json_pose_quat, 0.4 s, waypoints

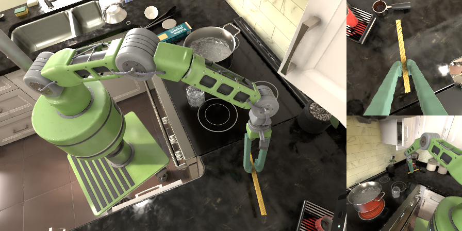R 503 -654 100, -18 -29 -94, -84 54 -1, 14. Camera 199 -730 972, 19 47 -86, 80 -58 -14
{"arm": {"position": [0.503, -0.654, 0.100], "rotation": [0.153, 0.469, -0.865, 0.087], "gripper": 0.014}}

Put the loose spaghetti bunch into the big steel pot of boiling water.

{"arm": {"position": [0.556, -0.529, 0.174], "rotation": [0.125, 0.504, -0.845, 0.128], "gripper": 0.008}}
